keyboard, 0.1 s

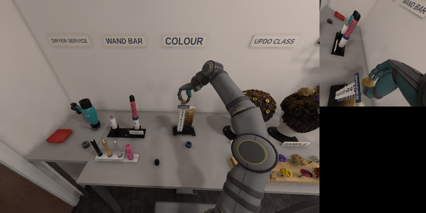R 135 317 513, 1 100 0, -68 1 73, 28, tips 13 18 104, 18 59 105, 3 59 105. Base. Camera 577, 0 58 82, 100 0 0

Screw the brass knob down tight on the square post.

> s1 q1 x2 thumb -1 -3 1 index 0 -1 0 middle -1 -3 0
